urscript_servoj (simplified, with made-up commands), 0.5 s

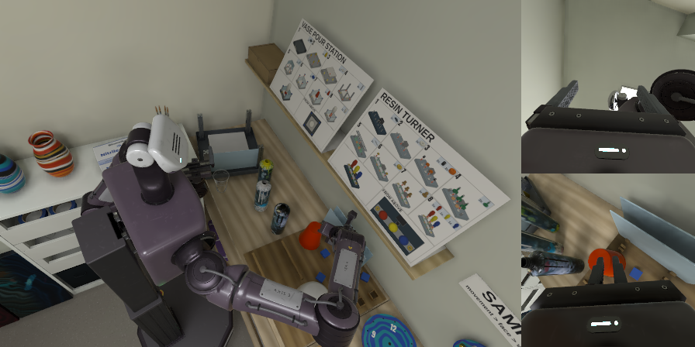R joints 104 58 -124 94 -31 18 -78, 585 -215 165, 33 52 -79, 57 -77 -27, 16. L joints -43 13 -13 135 8 90 99, 230 183 429, 0 0 100, -95 32 0, 110. Torso joints 824. Base. Camera -23 -463 1174, 42 47 -78, 82 -57 9
right: servoj([1.8194, 1.0094, -2.1634, 1.6458, -0.5389, 0.3198, -1.3665])
right: rq_move(219)
left: servoj([-0.7540, 0.2232, -0.2270, 2.3619, 0.1426, 1.5632, 1.7240])
left: rq_move(0)
set_torso([0.824])
set_base([0.000, 0.000, 0.0000])

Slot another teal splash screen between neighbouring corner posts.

right: servoj([1.6379, 0.8102, -2.2130, 1.0641, -0.2508, 0.9699, -1.8633])
left: servoj([-0.7548, 0.2216, -0.2265, 2.3623, 0.1426, 1.5642, 1.7254])
set_base([0.000, 0.000, -0.0001])
